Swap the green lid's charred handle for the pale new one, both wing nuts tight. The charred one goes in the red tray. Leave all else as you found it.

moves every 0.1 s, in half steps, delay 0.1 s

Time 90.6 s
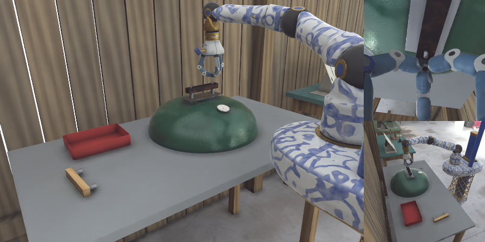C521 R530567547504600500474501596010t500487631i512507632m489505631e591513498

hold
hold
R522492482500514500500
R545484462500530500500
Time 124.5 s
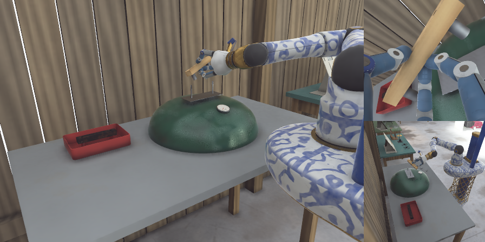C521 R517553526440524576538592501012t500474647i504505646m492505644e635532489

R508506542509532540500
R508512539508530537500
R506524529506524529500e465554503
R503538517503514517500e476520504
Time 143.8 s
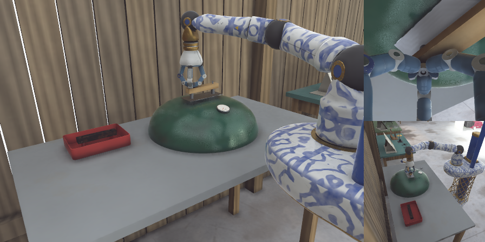C521 R507575532501600501579500438010t500486631i511505631m488506631e578522494

R498500499500614500500
R498502499500614500500e498500499
R498502499499614502500m505496497
R498500499499614502500
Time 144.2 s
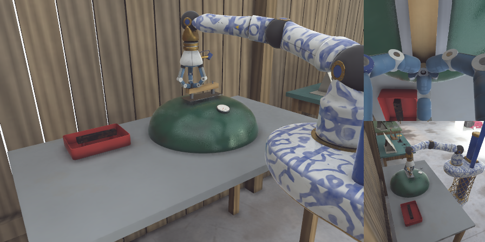C521 R507575532501600502494502400010t500486631i511505631m488506631e578521494

R498500499499612502500e497498501
R497500501499612502500
R499502502499614502500i495501498
R499502502498604499500
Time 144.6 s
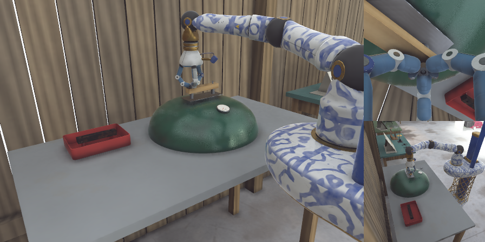C521 R506575532500600502428501431010t500486631i511505631m488506631e578520494

R499500502498566499500
Re500506500
hold
R500502500500500500500
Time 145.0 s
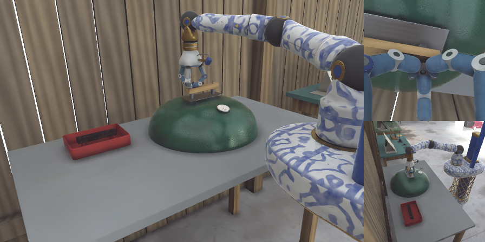C521 R506575532501600501403501475010t500486631i511505631m488506631e578519493

hold
hold
R501500503500496500500t500501500i496501499m503497498
R500498504500494500500i499500500m501499500
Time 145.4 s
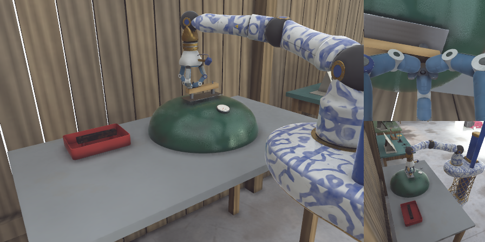C521 R506575532501600501403501475010t500486631i511505631m488506631e578520493

R501498503500494500500t500499500i501500500m499500500
R501500503500492500500t500499500i501501500m499501500
R501500503500492500500t500498499i501501499m498501499
R501500503500490500500t500497500i502502500m498501500
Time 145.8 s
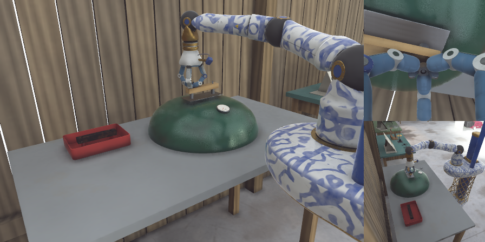C521 R506574532501600501405501470012t500485631i512505631m487507632e578520493

R501500503500474500500t500493501i506504500m495503500
R499498502500452500500t500487501i511508501m491505501
R499498502500424500500t500487501i509506501m492505501
R500500500501400498500t500493501
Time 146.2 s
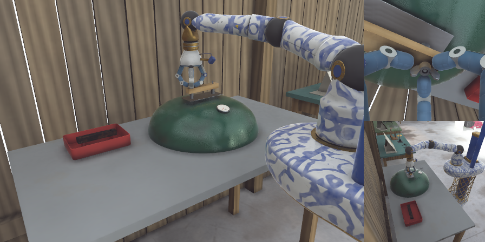C521 R506574532500600501416501445029t500475632i519510632m481510632e578520493

R501500498501392498500t500500501
R501500498501390498500t500503500e499508502
R500500500500390500500
R500500500500388500500
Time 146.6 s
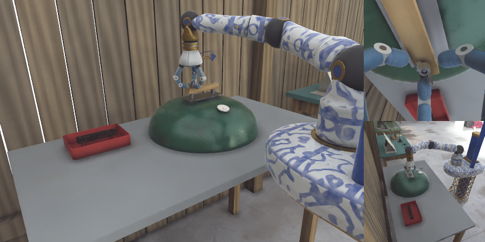C521 R506574532501600501483501402037t500473633i523513632m478513632e578521494

R500500500501388498500i500501500
R500500500503390499500
R500500500500390500500e502506501
R500498500500390500500
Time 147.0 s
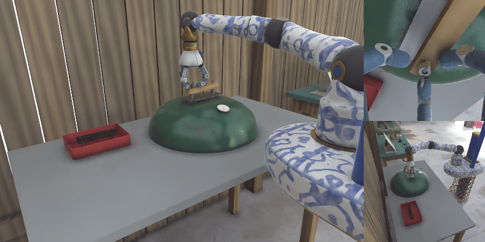C521 R506575532501600501562501422036t500473632i523513632m477513632e577521494

R500498500501390498500
R500498500503388499500e499504502
R500500500500388500500
R500500500500390500500
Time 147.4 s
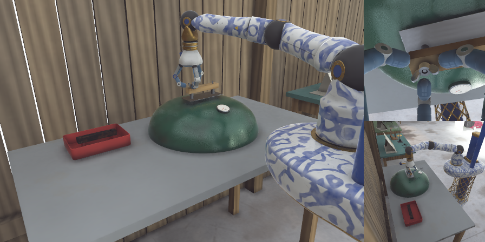C521 R506574532501600501600499494037t500473632i523514632m477513632e577522494

R500500500501390498500
R500500500501390498500e500508500
R500500500500390500500
R500500500500390500500
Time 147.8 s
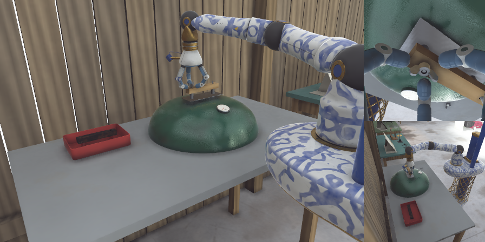C521 R506574532501600501571499570037t500473632i523514632m477513632e577523494

R503500499501390498500
R500500500501390498500
R500498500501390498500
R500498500500390500500e502510501
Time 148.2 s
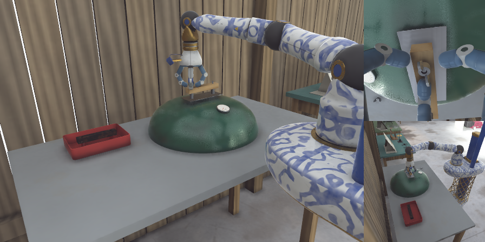C521 R506575532501600501495499600037t500473632i523514632m477513632e577523494

R500500500500388500500
R500502500501396498500
R500498500501436498500
hold
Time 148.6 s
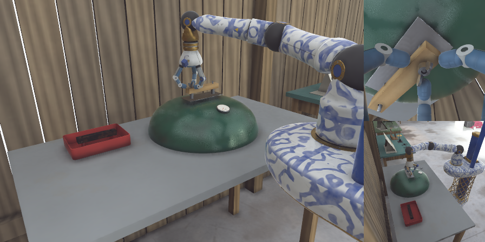C521 R506575532500600502427499568037t500473632i523514632m477513632e578524494

hold
R500500500500500500500
hold
hold
R499498502500504500500t500503500i498499500m502499500
